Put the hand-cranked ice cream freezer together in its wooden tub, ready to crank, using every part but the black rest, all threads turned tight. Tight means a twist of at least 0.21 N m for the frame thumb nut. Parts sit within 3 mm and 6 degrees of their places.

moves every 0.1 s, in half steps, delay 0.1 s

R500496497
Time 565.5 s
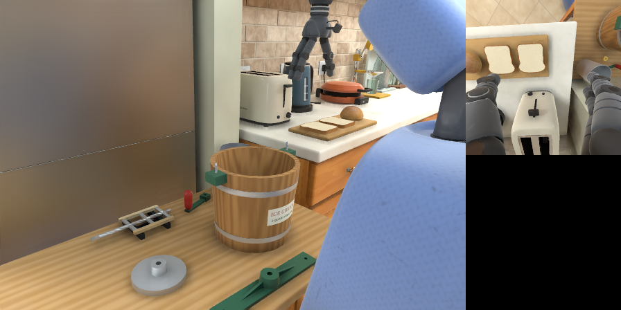C520 R566528548499600501421500439152t500408677i515590678m485590678e648450472

R500492497
R500480497e501486506
R499466494e502470507
R499452494e499460504
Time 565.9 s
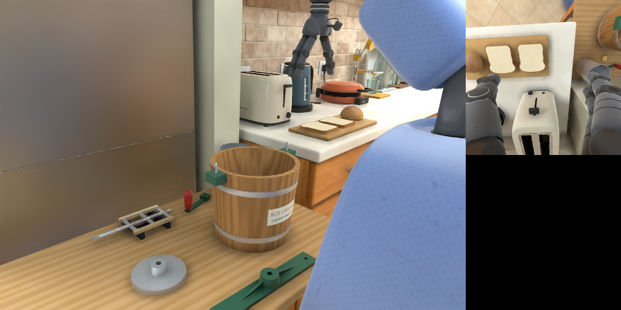C520 R566525549499600501421500439152t500408677i515590678m485590678e647448471

R500444497e493458500
R500448497e494458501
R500454497e499462504
R500458497e502464507
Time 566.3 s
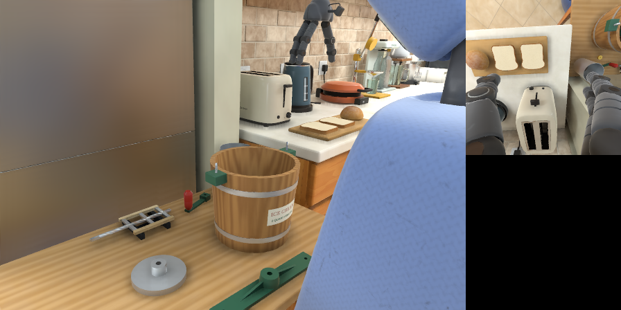C520 R566514548499600501421500439152t500408677i515590678m485590678e647438471

R500456497e501462506
R500458497e501462506
R500460497e502464507
R501468496e506468512
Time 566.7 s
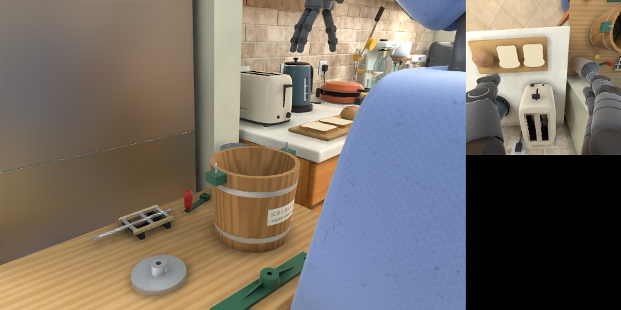C520 R566506548499600501421500439152t500408677i515590678m485590678e647429471

R501482496e506484512
hold
hold
R498494496
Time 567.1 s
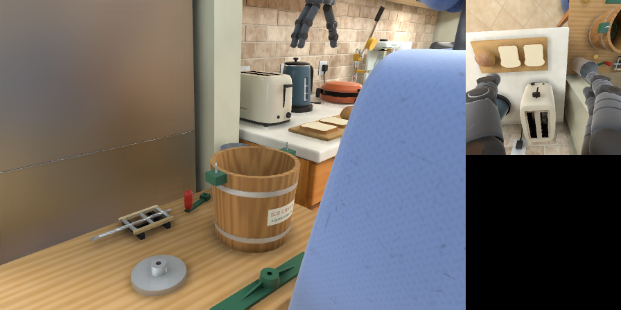C520 R566503548499600501421500439152t500408677i515590678m485590678e648425472

hold
hold
B498503502
B494509507
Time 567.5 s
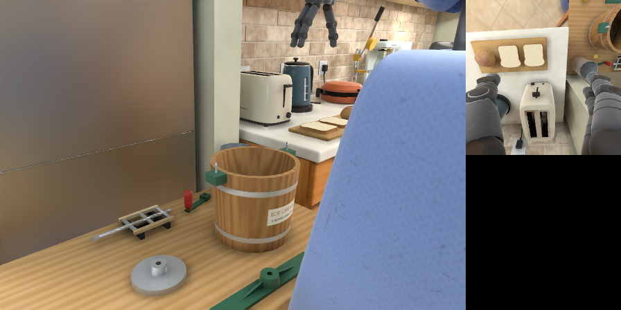C520 R566503548499600501421500439152t500408677i515590678m485590678e648425472

B489516514
B484524520
B479531526
B474537531
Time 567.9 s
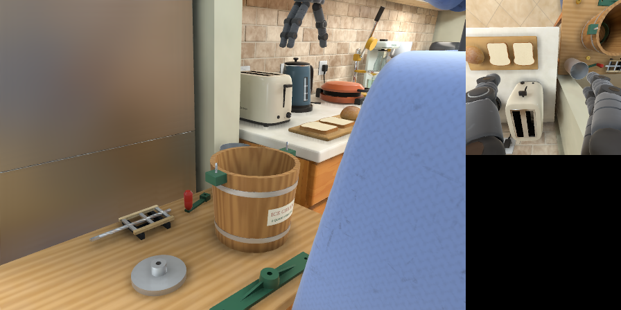C520 R553503538499600500424499435152t500408677i515590678m485590678e640424466

B470542535
B467547539
B464550543
B461553545
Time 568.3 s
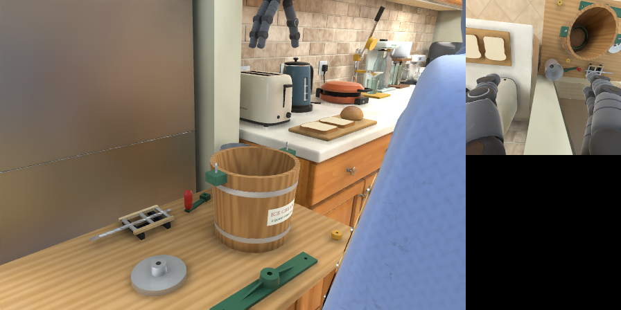C520 R522503508499600500433500426152t500408677i515590678m485590678e616425446

B460556547
B459557548
B459556548
B460555547
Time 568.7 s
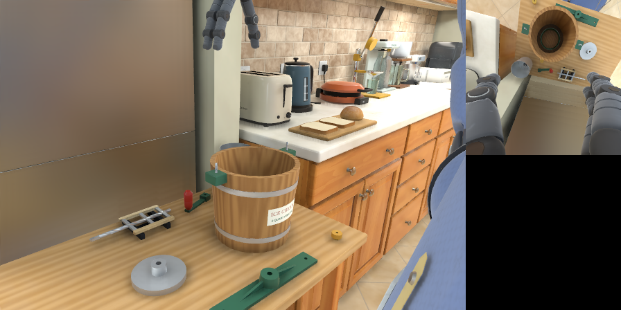C520 R495503474499600500442500418152t500408677i515590678m485590678e599425428

B462554545
B464551543
B466546539
B470542535
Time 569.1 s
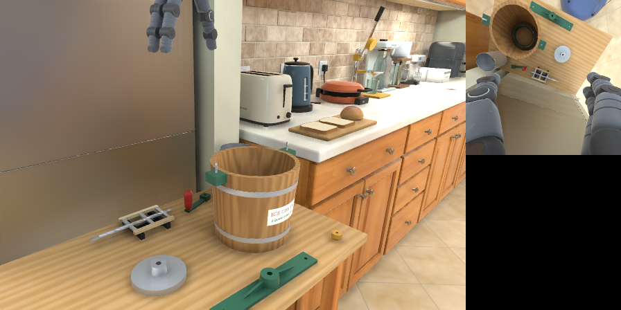C520 R472503435499600500454500411152t500408677i515590678m485590678e580425403

B474537531
B479530525
B484523519
B489516514
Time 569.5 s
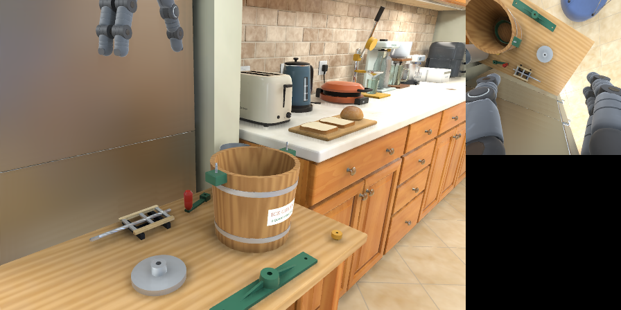C520 R460503408499600500462500408152t500408677i515590678m485590678e570425384

B494509508
hold
hold
hold
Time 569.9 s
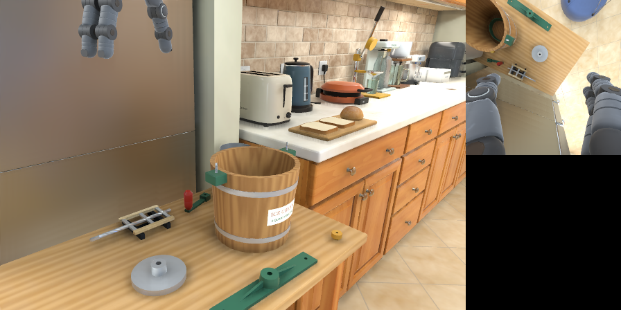C520 R457503402499600500464500407152t500408677i515590678m485590678e567425379

hold
hold
E492498
E470494
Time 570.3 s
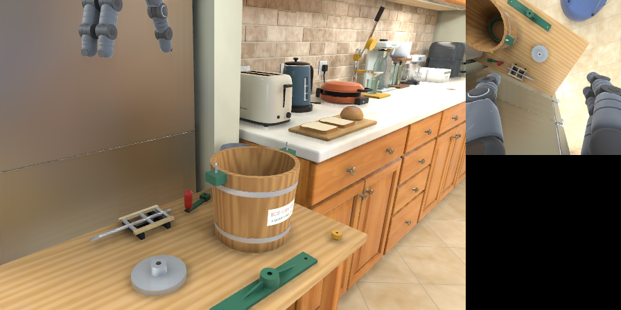C520 R457503402499600500464500407152t500408677i515590678m485590678e567425379

R502498499 E437487
E404480
E379474
E368472
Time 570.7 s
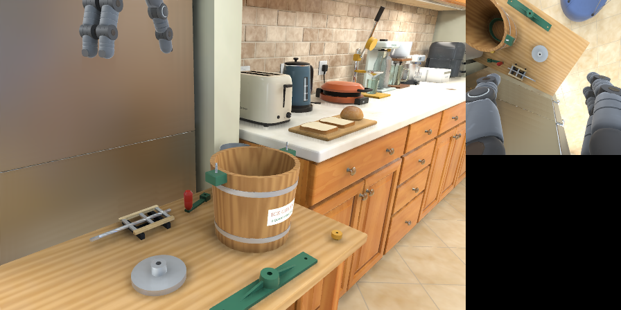C520 R457503402499600500464500407152t500408677i515590678m485590678e567425379

E371473
E390477
E422484
hold
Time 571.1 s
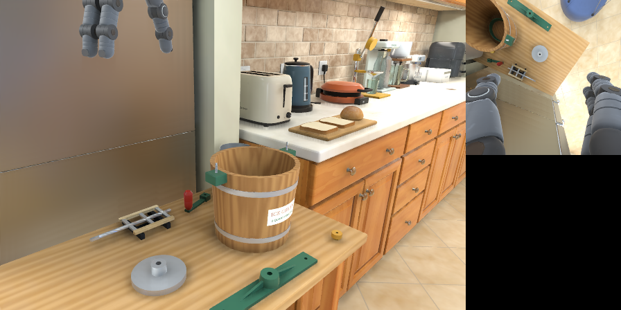C520 R457503402499600500464500407152t500408677i515590678m485590678e567425379

hold
hold
hold
hold
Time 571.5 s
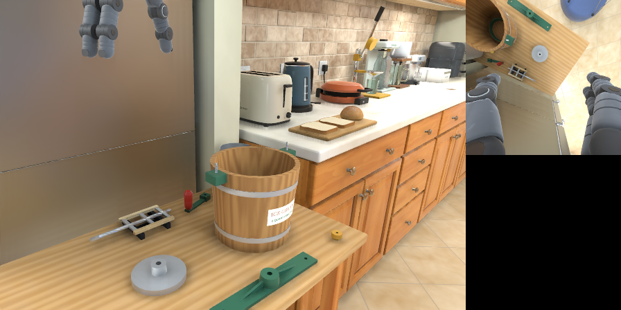C520 R457503402499600500464500407152t500408677i515590678m485590678e567425379

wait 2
R509508515t500507500i500493500m500493500
R516518535501498498500t500512500i500488500m500488500
R523528556499496498500t500511500i500489500m500489500e501504504
R527536569t500509499i500491499m500491499e505498497
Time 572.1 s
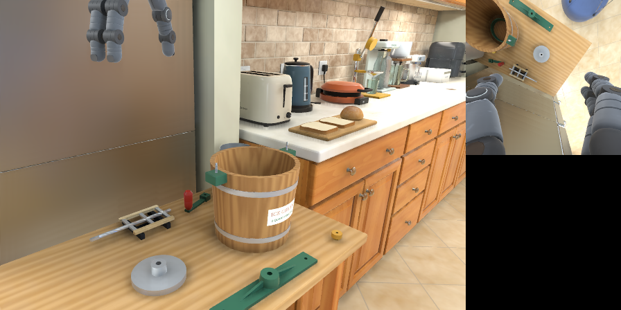C520 R459505406499600500464500407146t500415677i515583679m485583679e568426380

R532538575500496500500t500503502i500497501m500497501e511504507
R533540579502496501500t500497500i500499500m500499500
R534542583502496501500t500500499i500499500m500499500
R534544583502496501500
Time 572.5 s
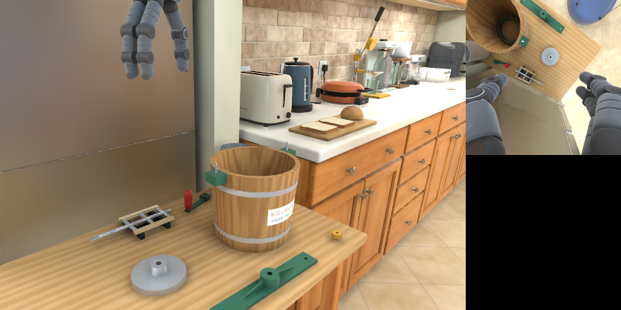C520 R465514423500600499467499406133t500421678i515576679m485576679e570427381

R534544583502496501500t500503500
R532544581502496501500t500513502i500491501m500491501
R532542581502496501500t500501500i500501500m500501500
R532544581504496501500t500506501i500496501m500496501
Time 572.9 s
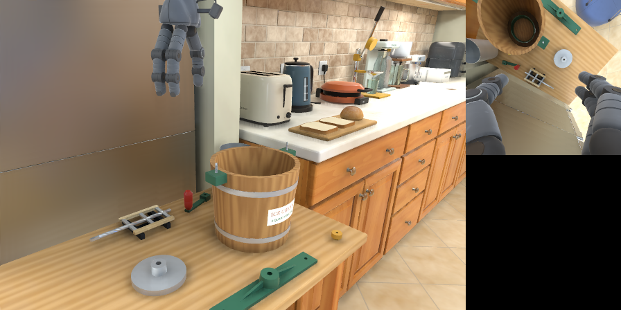C520 R473526444500600499471499404120t500428678i515571679m485571679e572434390

R532544581502496501500t500495499i500504499m500504499
R532544581502496501500
R532544581
R532544581502496499500
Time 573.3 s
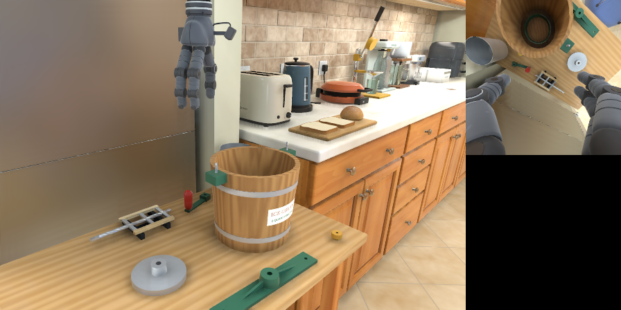C520 R480536463500600499473499404126t500425677i515574678m485574678e571440397

R532544581
R532546581502496501500
R532546581504496501500
R532546581504496501500
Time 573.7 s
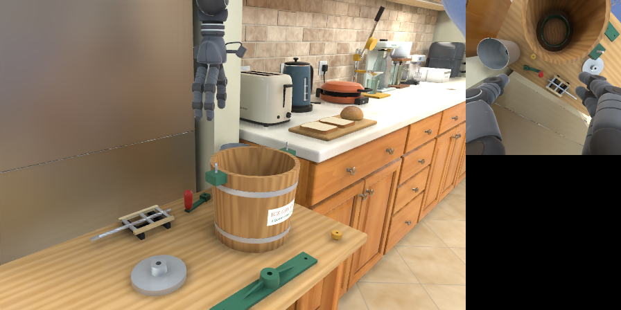C520 R486546479500600499476499403127t500424677i515574678m485574678e568445402

R533546579502496501500e478556544
R532546581502496501500
R531548580502496501500
R530548576502496501500
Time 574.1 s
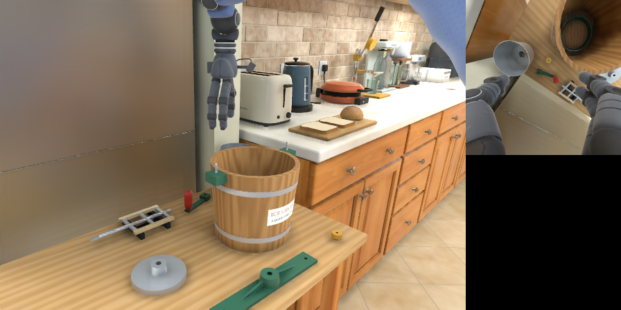C520 R493557497500600499479499402127t500424677i515574678m485574678e564455409

R529546570502496501500
R527544563504496501500
R519538546
R513528528502498501500
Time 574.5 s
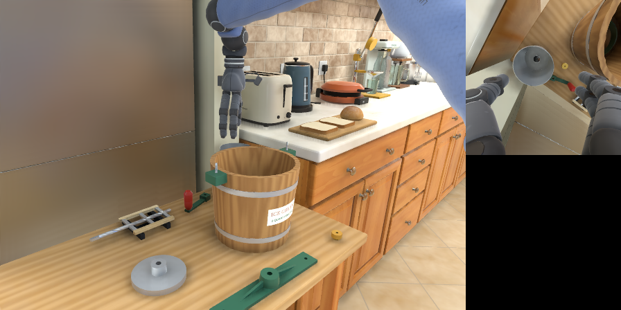C520 R499568514500600499482499402127t500424677i515574678m485574678e558465415

R507512512
R502502501
R501496496
hold
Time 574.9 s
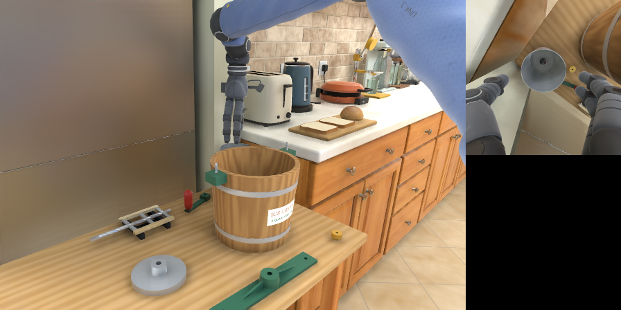C520 R501572518500600499483499401127t500424677i515574678m485574678e556468417

hold
hold
R502494494
R500492492
hold
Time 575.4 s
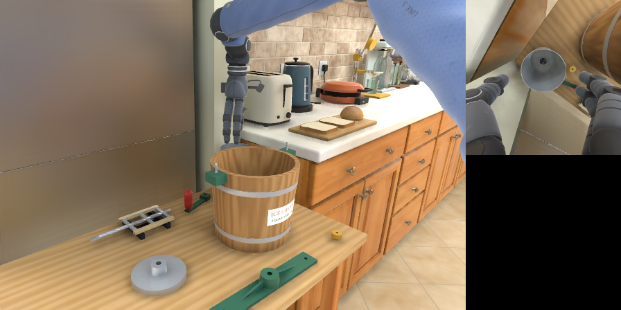C520 R501572518500600500483500401127t500424677i515574678m485574678e557468417

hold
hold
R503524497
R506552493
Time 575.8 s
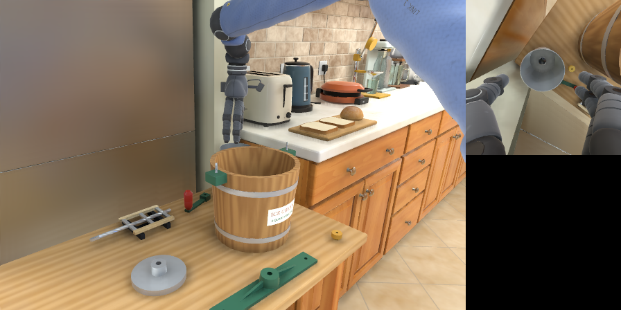C520 R501572518500600500483500401127t500424677i515574678m485574678e557468417

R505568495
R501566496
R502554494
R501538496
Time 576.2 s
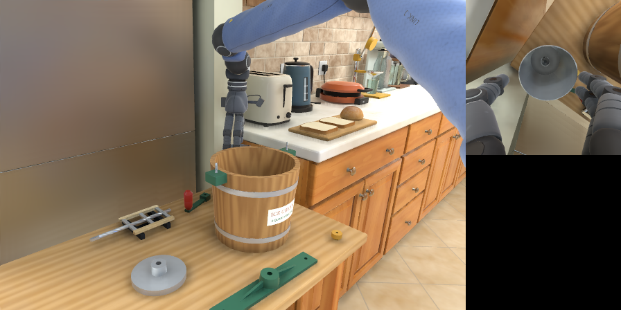C520 R501586517500600499483499401128t500424677i515576678m485574678e560474421

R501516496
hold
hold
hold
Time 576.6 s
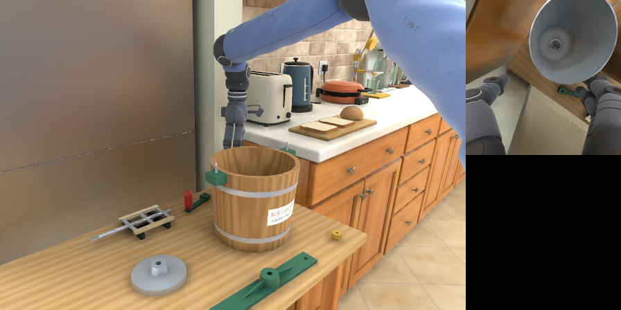C520 R501591517500600500483500401128t500424677i515575678m485574678e561476422

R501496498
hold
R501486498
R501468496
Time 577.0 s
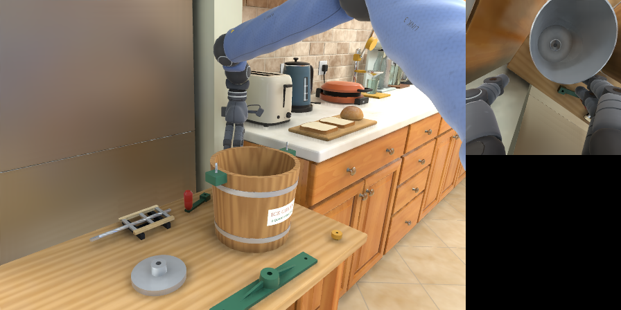C520 R501591517500600500483500401128t500424677i515575678m485574678e561476422

R503446495500494500500
R503432495500484500500
R511428489500462500500
R524434479500432500500
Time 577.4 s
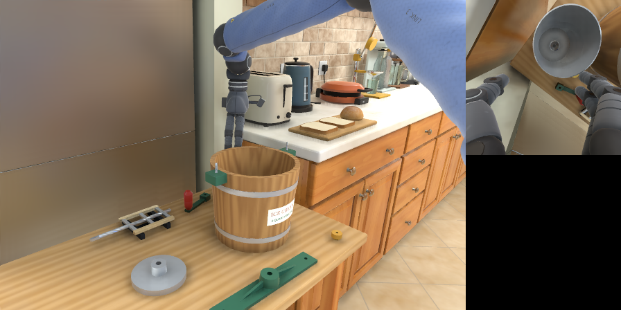C520 R501582517500600500488500401128t500424677i515575678m485574678e560471419

R541446469500412500500e516450471
R551460464500408500500
R551484462500408500500
R549514463500408500500
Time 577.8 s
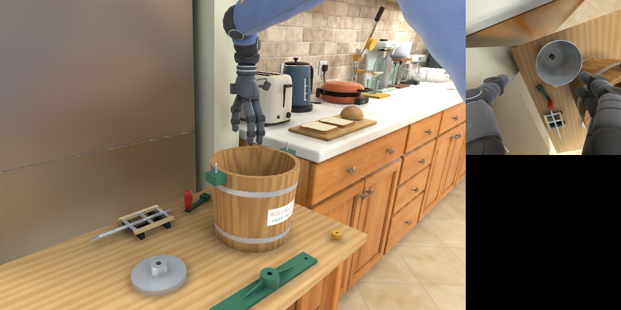C520 R509571512500600500546500411128t500424677i515575678m485574678e566458411

R536534472500414500500
R521542483500426500500
R508540492500448500500
R501538496500476500500
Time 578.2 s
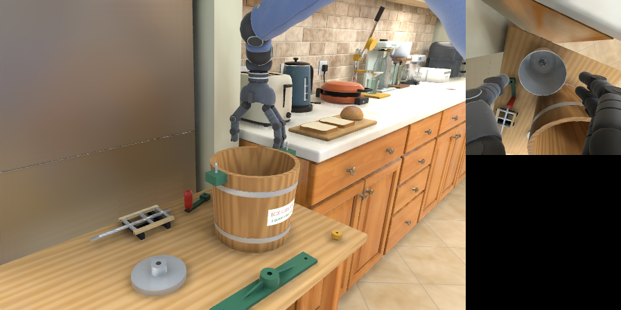C520 R517577506500600500590500457128t500424677i515575678m485574678e569451407

R501536496
R503540497
R503536497
R501528496
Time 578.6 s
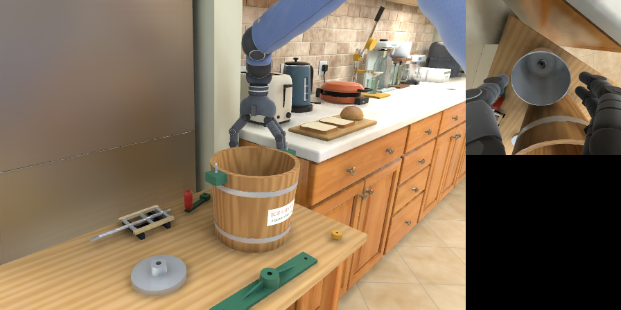C520 R517586506500600500594500467128t500424677i515575678m485574678e569454409

R499516498
hold
hold
hold
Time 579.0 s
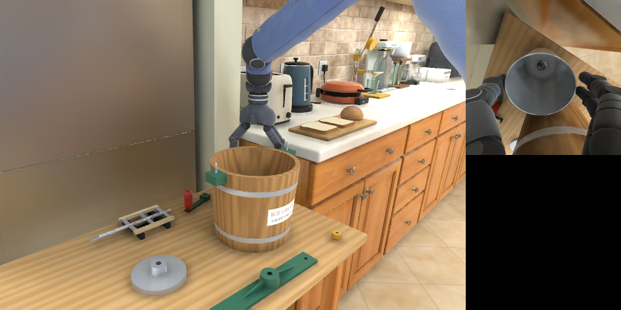C520 R517591506500600500594500467128t500424677i515575678m485574678e569457411

hold
Rt500507500i500495500m500495500
R502496499
Rt500505500i500495500m500495500
Ri500494500m500495500
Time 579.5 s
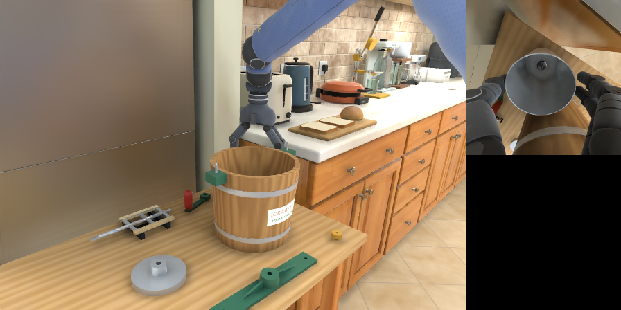C520 R517591506500600500594500467118t500430677i515571678m485570678e569457411

Rt500496500i500494500m500495500
Ri500494500m500495500
Ri500494500m500495500
Ri500494500m500495500
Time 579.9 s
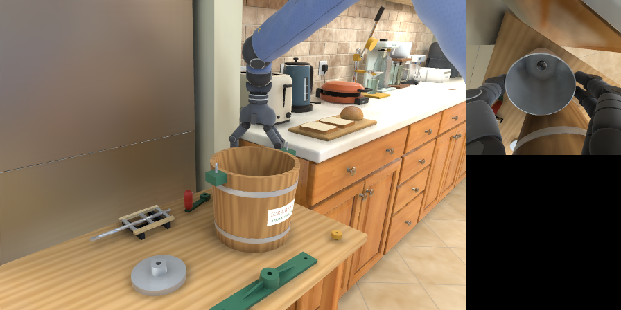C520 R517591506500600500594500467116t500427677i515564678m485565678e569457411

Ri500494500m500495500
Ri500494500m500495500
Ri500494500m500495500
Ri500499500m500495500
Rm500495500
